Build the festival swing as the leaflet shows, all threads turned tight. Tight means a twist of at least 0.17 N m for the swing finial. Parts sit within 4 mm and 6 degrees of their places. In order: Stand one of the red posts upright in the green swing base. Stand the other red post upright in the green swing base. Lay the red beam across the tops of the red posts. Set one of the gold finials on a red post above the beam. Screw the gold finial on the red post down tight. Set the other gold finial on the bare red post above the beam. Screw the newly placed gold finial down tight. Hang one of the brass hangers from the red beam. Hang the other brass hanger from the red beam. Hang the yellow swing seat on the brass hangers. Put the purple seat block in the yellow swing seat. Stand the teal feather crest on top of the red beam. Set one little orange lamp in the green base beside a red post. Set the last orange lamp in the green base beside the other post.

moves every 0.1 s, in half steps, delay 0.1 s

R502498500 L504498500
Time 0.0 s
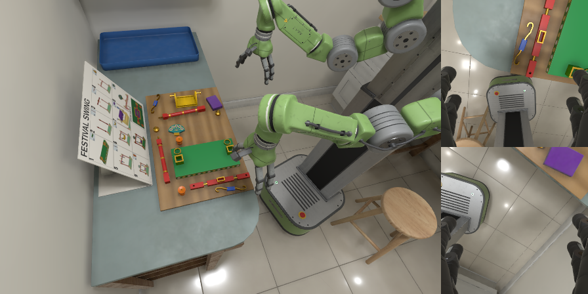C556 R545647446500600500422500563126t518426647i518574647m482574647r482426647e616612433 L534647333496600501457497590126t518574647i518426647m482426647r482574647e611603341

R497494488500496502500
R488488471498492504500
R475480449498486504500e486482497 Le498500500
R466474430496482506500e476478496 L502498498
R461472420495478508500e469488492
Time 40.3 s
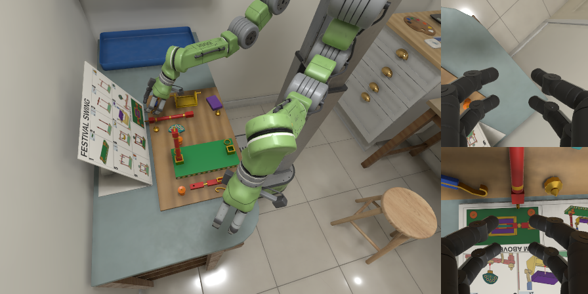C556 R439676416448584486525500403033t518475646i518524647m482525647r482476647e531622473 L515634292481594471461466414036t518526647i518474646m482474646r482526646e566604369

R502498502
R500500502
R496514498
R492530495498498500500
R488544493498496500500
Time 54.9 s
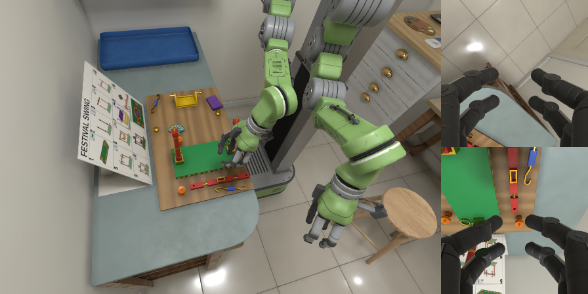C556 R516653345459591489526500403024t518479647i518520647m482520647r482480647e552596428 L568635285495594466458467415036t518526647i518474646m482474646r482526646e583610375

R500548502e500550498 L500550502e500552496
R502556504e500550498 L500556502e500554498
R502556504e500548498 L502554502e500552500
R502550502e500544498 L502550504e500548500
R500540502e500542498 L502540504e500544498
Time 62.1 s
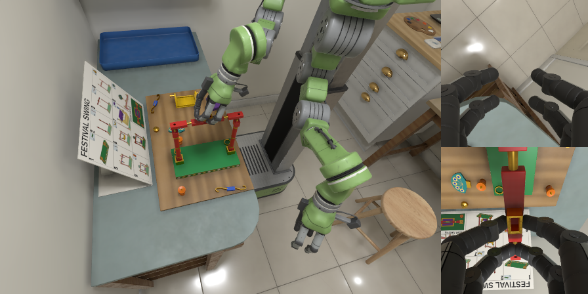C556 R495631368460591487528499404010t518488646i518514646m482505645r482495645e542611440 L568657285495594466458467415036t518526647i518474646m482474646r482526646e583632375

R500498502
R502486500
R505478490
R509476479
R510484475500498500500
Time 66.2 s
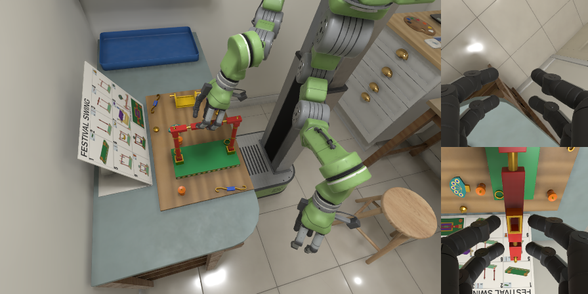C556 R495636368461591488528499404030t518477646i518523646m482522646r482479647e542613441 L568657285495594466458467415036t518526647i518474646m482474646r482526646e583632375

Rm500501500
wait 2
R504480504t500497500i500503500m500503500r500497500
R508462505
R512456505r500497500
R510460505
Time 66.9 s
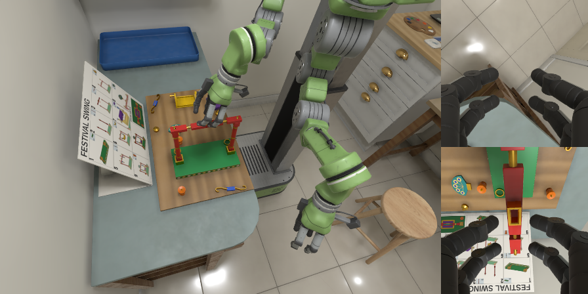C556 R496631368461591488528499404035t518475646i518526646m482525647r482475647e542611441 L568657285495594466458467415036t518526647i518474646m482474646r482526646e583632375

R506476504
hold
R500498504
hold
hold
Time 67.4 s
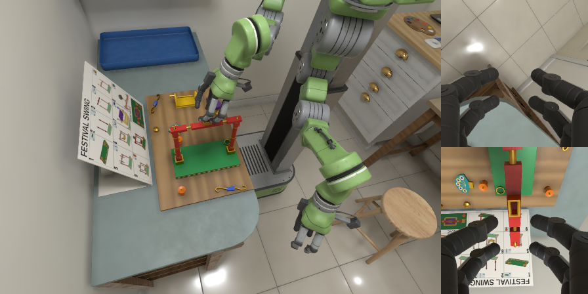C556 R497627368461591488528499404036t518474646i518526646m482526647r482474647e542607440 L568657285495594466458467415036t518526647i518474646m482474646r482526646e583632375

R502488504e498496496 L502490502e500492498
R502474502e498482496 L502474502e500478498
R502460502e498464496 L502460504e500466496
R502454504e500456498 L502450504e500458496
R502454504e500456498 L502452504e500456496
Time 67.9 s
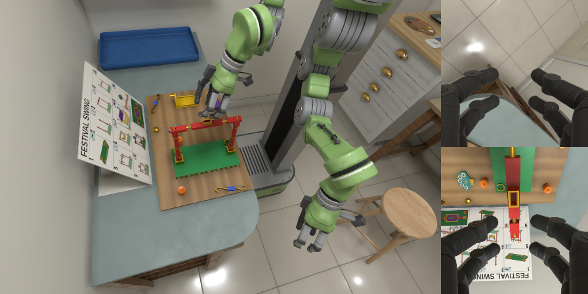C556 R497620368461591488528499404036t518474646i518526646m482526647r482474647e542603440 L568650285495594466458467415036t518526647i518474646m482474646r482526646e583627375

R502456504e500458498 L500456502e500456498
R502458504e500458498 L500458502e500458498
R502458502e500458498 L502456502e500458498
R500458502e500458498 L502458502e500460498
R500458504e500458498 L502458504e500460498
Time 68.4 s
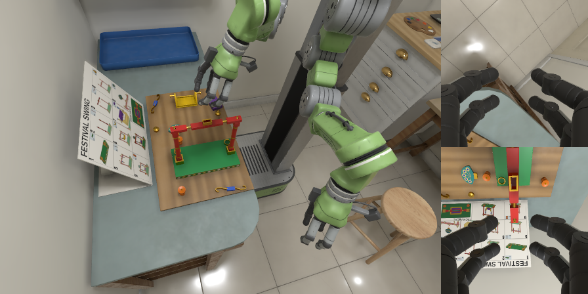C556 R497608368461591488528499404036t518474646i518526646m482526647r482474647e542591440 L568638285495594466458467415036t518526647i518474646m482474646r482526646e583615374

R502464504e500464500 L500464504e500464500
R502480504e500476500 L500478504e500474502
hold
L502498502
hold
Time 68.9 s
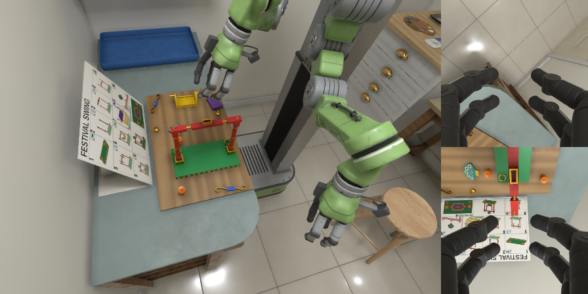C556 R497603369461591488528499404036t518474646i518526646m482526647r482474647e542584440 L568633285495594466458467415036t518526647i518474646m482474646r482526646e583607375

R502496502
hold
R505506512502494498500
R508522528506486498500
R511544543512476495500
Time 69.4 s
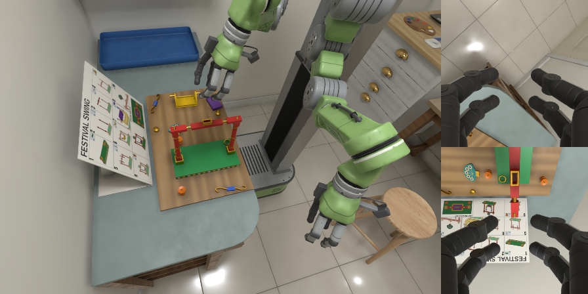C556 R497604370462592488531500405036t518474646i518526646m482526647r482474647e542584440 L568633285495594466458467415036t518526647i518474646m482474646r482526646e583608375

R514566557516466493500
R514578565518462493500
R514582567517460491500
R516584567517458491500
R516584567517458491500
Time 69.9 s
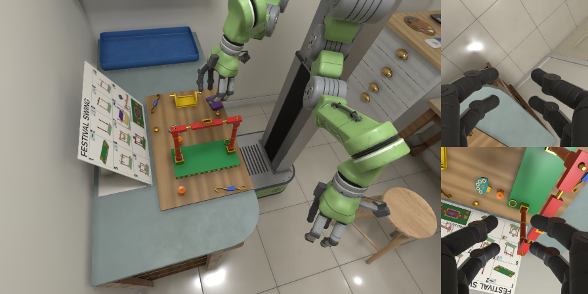C556 R501624386472596490561510421036t518474646i518526646m482526647r482474647e544598454 L568632285495594466458467415036t518526647i518474646m482474646r482526646e583608375

R516584567515458489500
R516584567515458489500
R514584569513458489500
R514584569511458489500
R516584567511458489500
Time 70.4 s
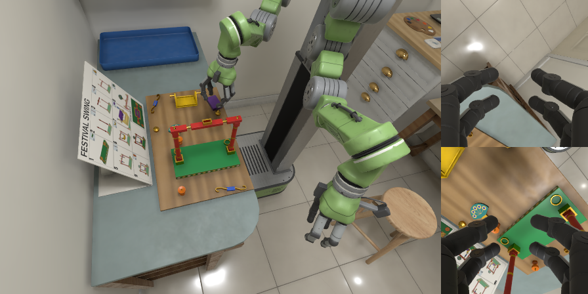C556 R505648404484599494588511454036t518474646i518526646m482526647r482474647e547612470 L568633285495594466458467415036t518526647i518474646m482474646r482526646e583608375

R516586567511456489500
R514584567509456487500
R514582565507458488500
R514570557505464490500
R511552545503472492500
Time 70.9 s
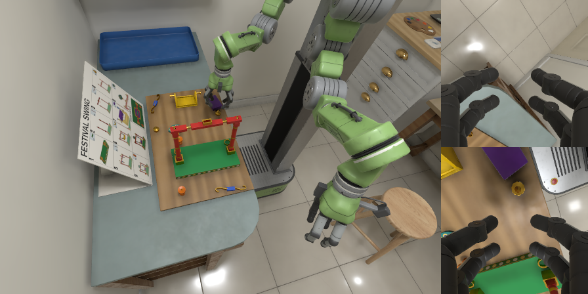C556 R509671422497600499600503493036t518474646i518526646m482526647r482474647e552623484 L568633285495594466458467415036t518526647i518474646m482474646r482526646e583608375

R508532530502482496500
R505514512
R500502504500498500500
R500498502
hold
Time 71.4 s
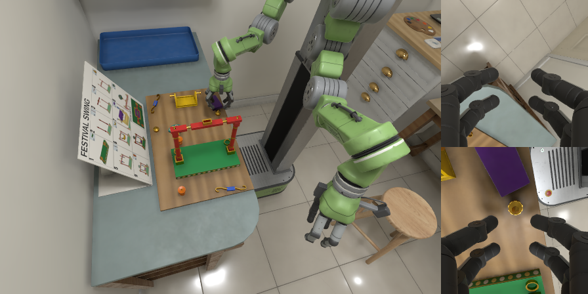C556 R510677427500600500600500504036t518474646i518526646m482526647r482474647e555626489 L568633285495594466458467415036t518526647i518474646m482474646r482526646e583608375

R502508502
R502526500
R502542500
R502552498
R502554498
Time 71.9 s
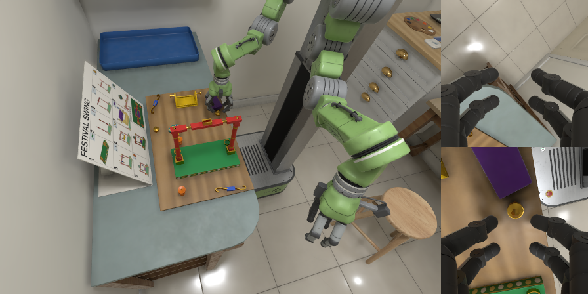C556 R511684426500600500600500504036t518474646i518526646m482526647r482474647e555627489 L568633285495594466458467415036t518526647i518474646m482474646r482526646e583608375

R502548500
R502538502
R502528502
R502516502498502500500
hold
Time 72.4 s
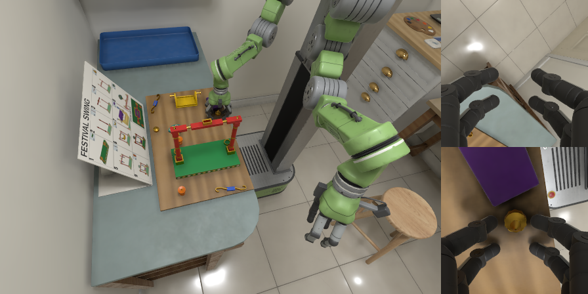C556 R511695426500600500600500504036t518474646i518526646m482526647r482474647e555630489 L568633285495594466458467415036t518526647i518474646m482474646r482526646e583608375

hold
hold
Rt500505500i500495500m500495500r500505500
hold
Rt500505500m500495500r500505500
Rt500505500i500495500m500495500r500505500
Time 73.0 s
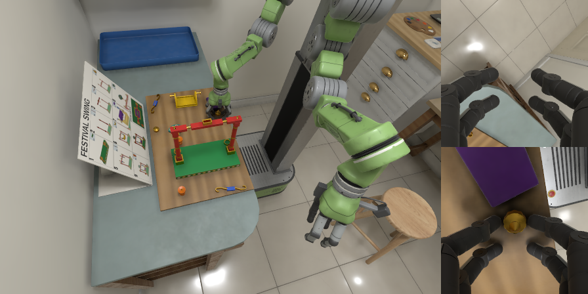C556 R511695426500600500600500503027t518479646i518522646m482522647r482478647e555630489 L568633285495594466458467415036t518526647i518474646m482474646r482526646e583608375

Rt500505500i500495500m500495500r500505500
Rt500505500m500495500r500505500
Rt500499500i500501500m500495500r500505500
Rt500499500m500495500r500505500
Rm500495500r500505500
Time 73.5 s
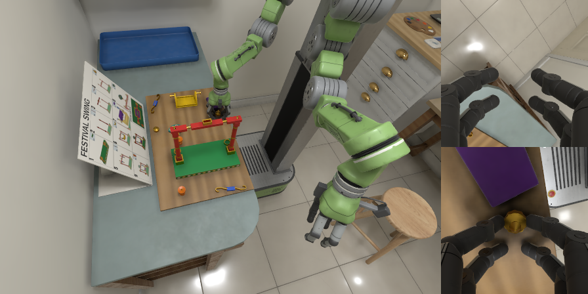C556 R511695426500600500600500503022t518482647i518520647m482515647r482485647e555630489 L568633285495594466458467415036t518526647i518474646m482474646r482526646e583608375

Ri500499500m500495500r500505500
Rm500495500r500505500
Rm500495500r500505500
Rm500495500r500505500
Rt500504499i500495499m500496498r500504498
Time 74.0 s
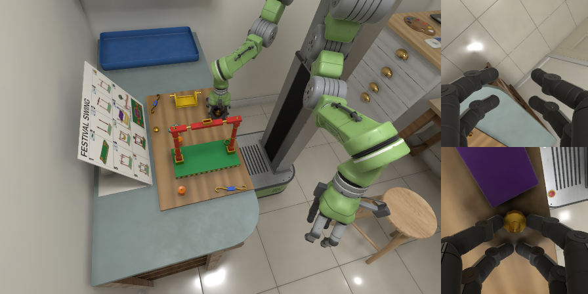C556 R511695426500600500600500503022t518482647i518520647m482508647r482492647e555630489 L568633285495594466458467415036t518526647i518474646m482474646r482526646e583608375

Rt500510497i500487496m500489495r500511495
Rt500515494i500480492m500483490r500518490
Rt500515494i500479491m500482490r500518490
Rr500518490
hold
Rr500518491
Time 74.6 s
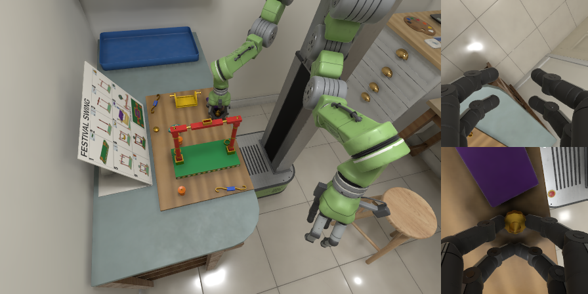C556 R511695426500600500600500503017t518484646i518518646m482505645r482495646e555630489 L568633285495594466458467415036t518526647i518474646m482474646r482526646e583608375

hold
hold
hold
R500500500
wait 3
R502482504
R502460504500498502500
R502434500
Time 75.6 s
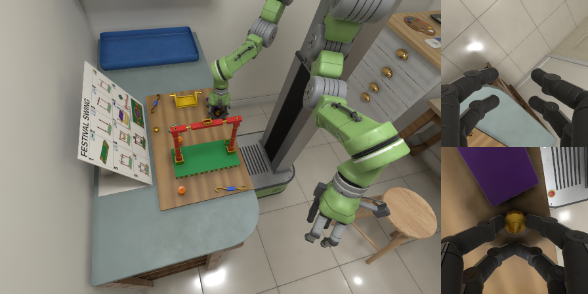C556 R511694426500600500600500503017t518484646i518518646m482505645r482495646e555629489 L568633285495594466458467415036t518526647i518474646m482474646r482526646e583608375

R504416496500496500500
R507408484500486500500
R512406469500476500500
R514406461502470500500
R515408459502468498500e479468457
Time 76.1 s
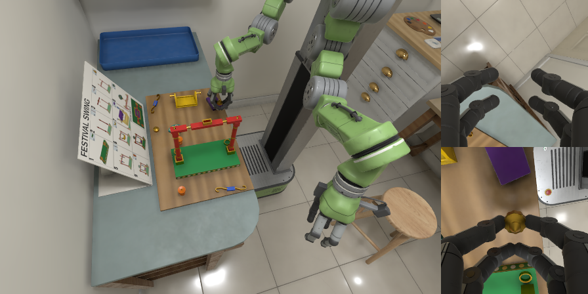C556 R512672422499600499599501514017t518484646i518518646m482505645r482495646e554624486 L568632285495594466458467415036t518526647i518474646m482474646r482526646e583608375

R515410457500468498500
R515410457500466500500
R517410455500466500500
R519410451500464500500
R521418445500456500500
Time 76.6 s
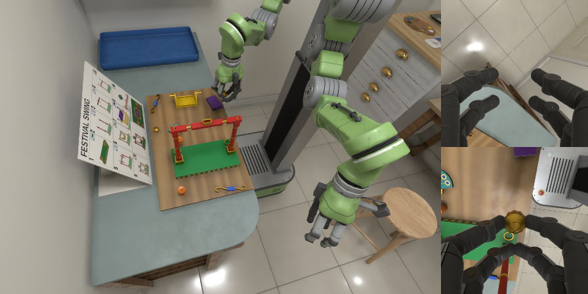C556 R516647409499600500590501544017t518484646i518518646m482505645r482495646e549612474 L568633285495594466458467415036t518526647i518474646m482474646r482526646e583608375

R524430436500450500500
R527442426500444500500
R529456418500438500500
R529472416500438500500
R529486420498440500500
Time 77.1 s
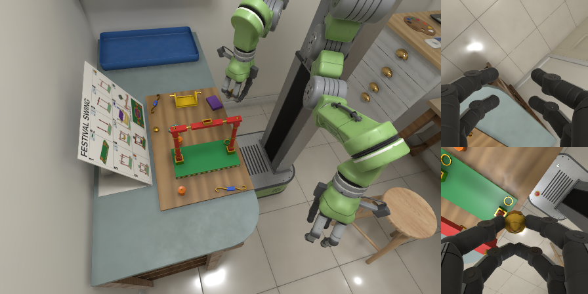C556 R523629387499600501553500585017t518484646i518518646m482505645r482495646e547594453 L568633285495594466458467415036t518526647i518474646m482474646r482526646e583608375

R524494436498450500500
R517498457498466500500
R511500481498482500500
hold
hold
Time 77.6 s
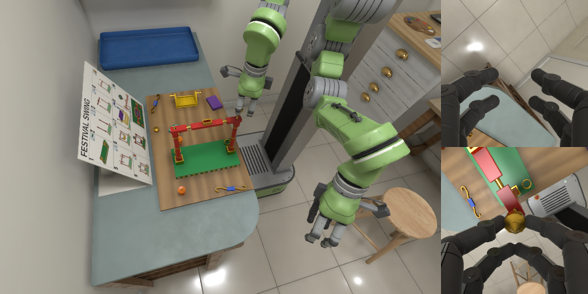C556 R528628374499600501522500598017t518484646i518518646m482505645r482495646e547593444 L568633285495594466458467415036t518526647i518474646m482474646r482526646e583608375

R500498504
R500502502
R500518502
R500534502498500498500e498522506
R500532504e498516506
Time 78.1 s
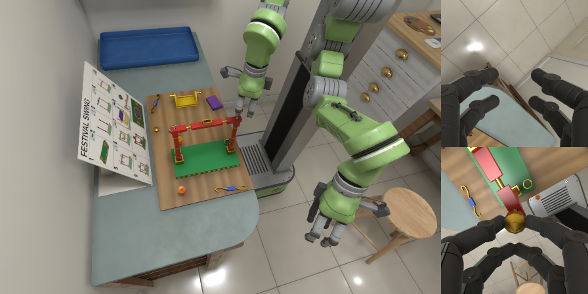C556 R528630374499600500522500598017t518484646i518518646m482505645r482495646e547595444 L568633285495594466458467415036t518526647i518474646m482474646r482526646e583607375

R500522504e500510504
R502516504e500506500
R502512504
hold
hold
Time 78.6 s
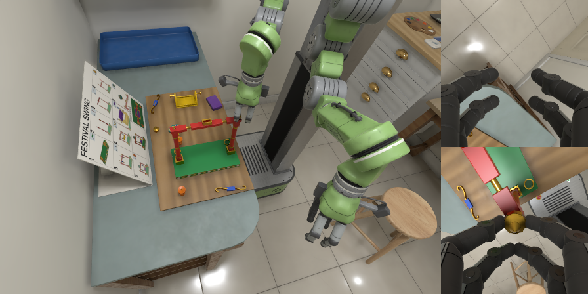C556 R528636374500600499522501598017t518484646i518518646m482505645r482495646e547598446 L568632285495594466458467415036t518526647i518474646m482474646r482526646e583608375

R500502500500526500500e500486498 Le500502498
R498502496500554500500
R496502492500580500500
R493502490500600500500
R490502493500608498500
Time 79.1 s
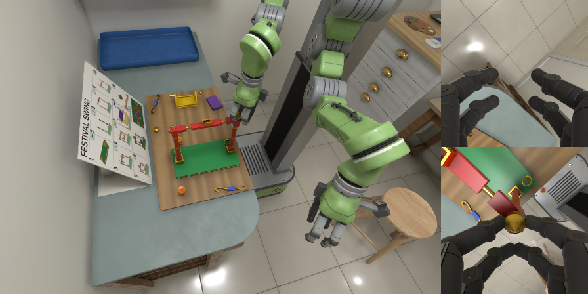C556 R527636373500600499555501583017t518484646i518518646m482505645r482495646e547594445 L568633285495594466458467415036t518526647i518474646m482474646r482526646e583608375

R488502495500610498500
R486502499500610500500
R484502503498612500500
R484502505498610500500
R487502509500610500500e494490498
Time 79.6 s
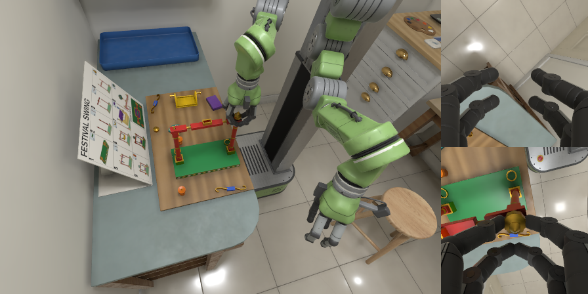C556 R523636371499600499600501496017t518484646i518518646m482505645r482495646e545588444 L568633285495594466458467415036t518526647i518474646m482474646r482526646e583608375

R489502511500612500500
R489502513498610500500
R491502517498610500500e497496508
R493502520500610498500e497508508
R497502520500610498500e499504510
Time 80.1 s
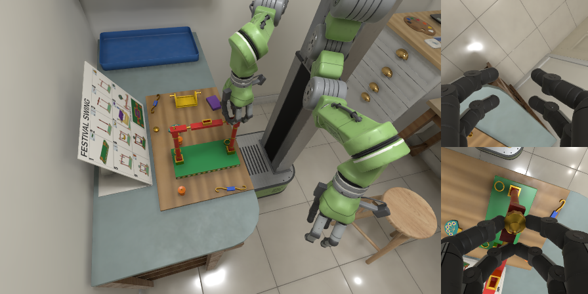C556 R520636373499600500548500412017t518484646i518517646m482505645r482495646e544585446 L568633285495594466458467415036t518526647i518474646m482474646r482526646e583608375

R501502520500612500500e503500512 Le500500500
R505502520500612500500e505504514
R507502518500610500500e505502514 Le500504498
R511502517500610500500e507502512
R513502515500610500500e507506510
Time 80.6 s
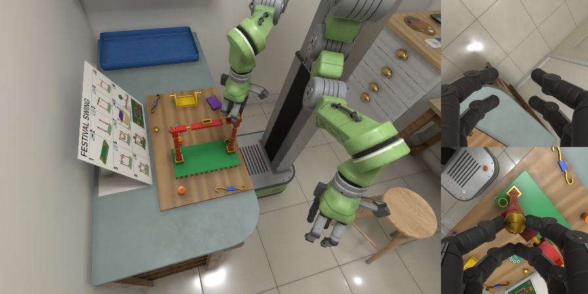C556 R520636378500600500449500414017t518484646i518518646m482505645r482495646e545585450 L568633285495594466458467415036t518526647i518474646m482474646r482526646e583608374

R515502511500610500500e506506508
R517502509500610500500e508502505 Le500502498
R518502507500612500500e508502503
R518502503500608500500e506502500
R516502501500590500500
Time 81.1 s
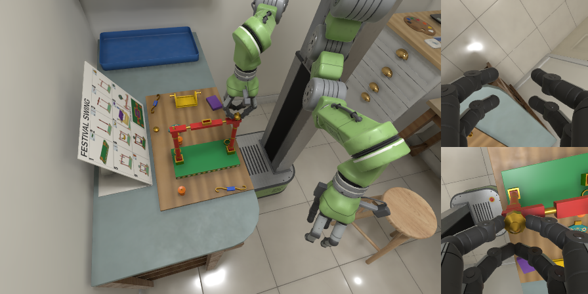C556 R524636380500600500400500500017t518484646i518518646m482505645r482495646e547586453 L568632285495594466458467415036t518526647i518474646m482474646r482526646e583609374

R512502501502568498500
R506502502502538498500
hold
hold
Rt500511496i500485495m500486494r500514494
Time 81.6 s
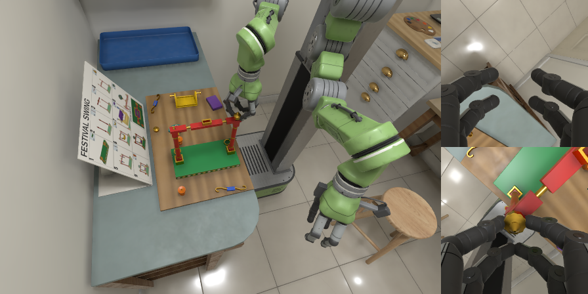C556 R526636379501600500413501550017t518484646i518517646m482505645r482495646e547584453 L568633285495594466458467415036t518526647i518474646m482474646r482526646e583609374

Rt500504499i500495499m500495498r500505498
Rt500499500i500501500m500501500r500499500
Rt500499500i500501500
Rt500498500i500501500m500501500r500498500
Rt500498500i500502500m500502500
Rt500494500i500505500m500507500r500493500
Rt500492500i500508500m500515500r500485500
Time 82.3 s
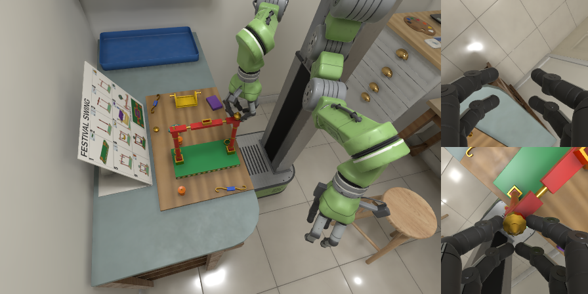C556 R526637379501600500413501549024t518481647i518521646m482508646r482491646e547584453 L568633285495594466458467415036t518526647i518474646m482474646r482526646e583609374

Rt500495500i500505500m500514500
Rt501500500i500501500
Rt500502500i500498500
R502494504r500498500e500508498
R500490504500496500500e500510496 Le500494500
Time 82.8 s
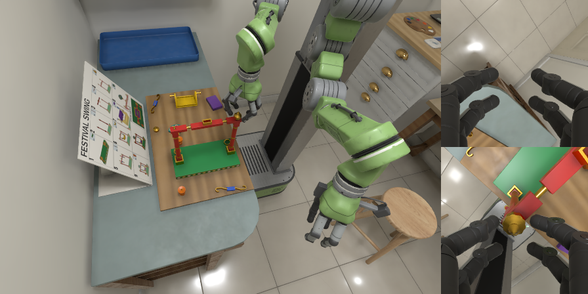C556 R526637379501600500413501549033t519476647i518525646m482523646r482477646e547584453 L568633285495594466458467415036t518526647i518474646m482474646r482526646e583609374

R496492504500474500500i500499500
R494494504500448500500
R490500507500420502500
R486498505498400500500
R484500501500392500500e491524489 Le500498498
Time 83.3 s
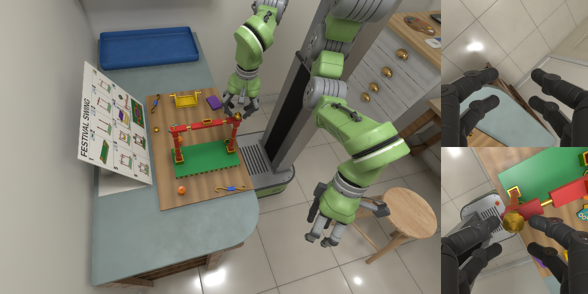C556 R524635380500600501400500504031t518477647i518524646m482523646r482476646e547587452 L568633285495594466458467415036t518526647i518474646m482474646r482526646e583608375

R484498497500390500500
R488498495500390500500
R490498493500390500500
R493500490500388500500
R495498488498388502500
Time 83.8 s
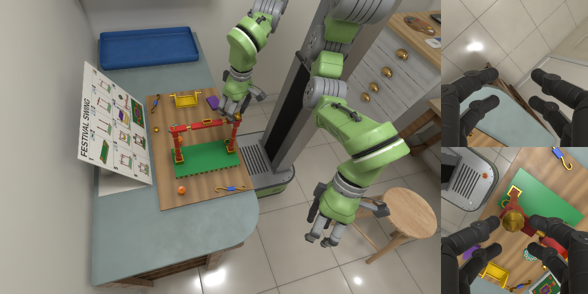C556 R520635378500600501446501416031t518477647i518524646m482523646r482476646e544592449 L568633285495594466458467415036t518526647i518474646m482474646r482526646e583608375

R499498486498390500500
R501498486500390500500e497498484
R503498488500388502500
R509500487500388502500e501500486
R513500489500390500500e503500490
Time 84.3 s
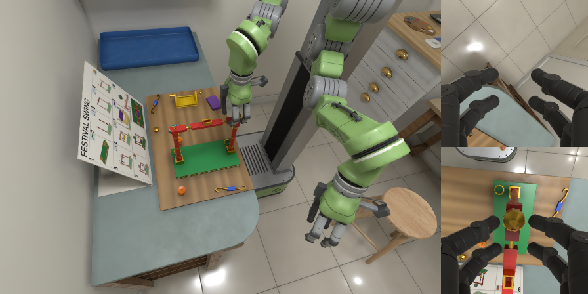C556 R520635373499600500547501412031t518477647i518524646m482523646r482476646e543594444 L568633285495594466458467415036t518526647i518474646m482474646r482526646e583607375

R513498491500390500500e503500492
R516498495500390500500e503504492
R518496497500390500500
R518498501500388500500e506502500
R518500505500388500500e508498505
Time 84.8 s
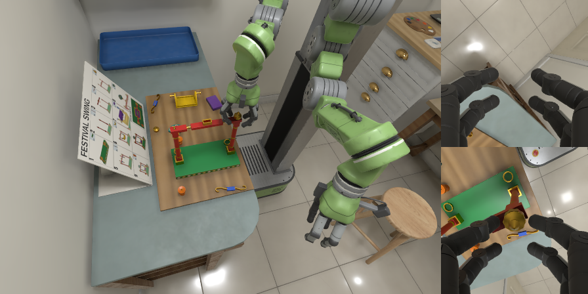C556 R524635371500600500600500497031t518477647i518524646m482523646r482476646e544595442 L568633285495594466458467415036t518526647i518474646m482474646r482526646e583608375

R517500509498390500500e508500505
R517500513500390500500e507500510 Le500502498
R515498515500388500500e507498510 Le500504496
R511498515500388500500e505498512 Le500504496
R507498518500390500500
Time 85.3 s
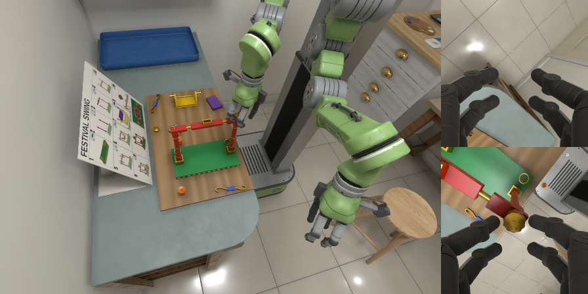C556 R527635373500600499552500585031t518477647i518524646m482523646r482476646e547594445 L568633285495594466458467415036t518526647i518474646m482474646r482526646e583608375

R505500520500392500500
R501500516500410500500
R501502514500434500500
R501502508500464500500
hold
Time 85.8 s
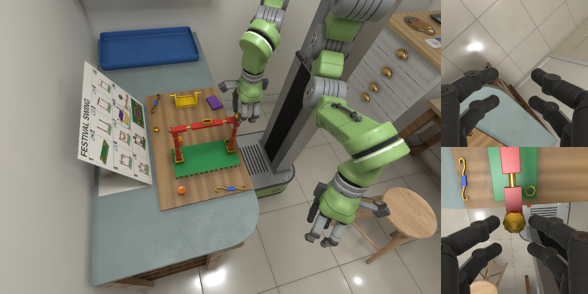C556 R528636377501600500474501597031t518477647i518524646m482523646r482476646e547598447 L568633285495594466458467415036t518526647i518474646m482474646r482526646e583608375

hold
hold
R502496504
R504496506
hold
hold
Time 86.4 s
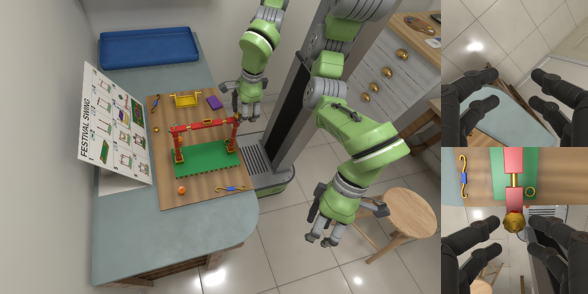C556 R528636377501600500472500596031t518477647i518524646m482523646r482476646e547598448 L568633285495594466458467415036t518526647i518474646m482474646r482526646e583608375

hold
Rt500505500i500495500m500496501r500505500
hold
Rt500505500i500495500m500496500
Rt500505500i500495500m500494500r500505500
Rt500501500i500499500m500498500r500501500
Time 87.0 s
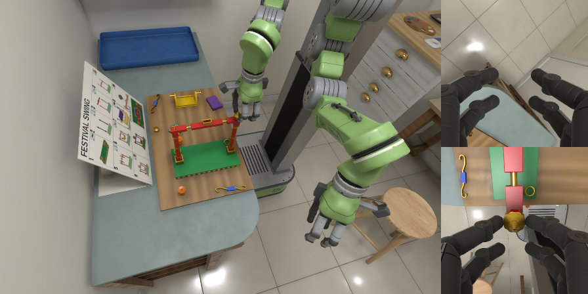C556 R528636377501600500473500596022t518481647i518520646m482520647r482481646e547598448 L568633285495594466458467415036t518526647i518474646m482474646r482526646e583608375

Rt500505497i500492497m500492497r500507497
Rt500510496i500485494m500486494r500513495
Rt500514494i500481492m500483492r500517493
R502496500500512500500m500488495r500512495
R502496496500538500500t500514495i500480492m500492497r500508497
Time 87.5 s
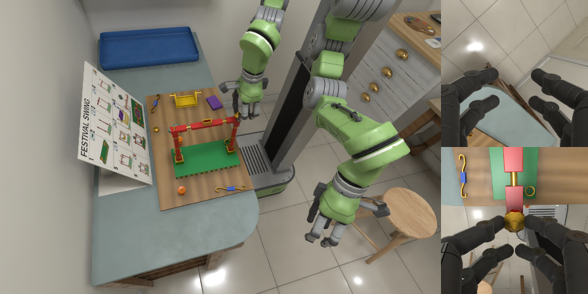C556 R528636377501600500473500596018t518484646i518518646m482506642r482493642e547598448 L568633285495594466458467415036t518526647i518474646m482474646r482526646e583608375

R501496492500566502500
R501498490498590502500
R499498488498604500500t500513495i500481493m500494497r500507497
R495498488500610500500t500511496i500483494m500495498r500505498
R491498491500610500500i500484495m500496499r500504499
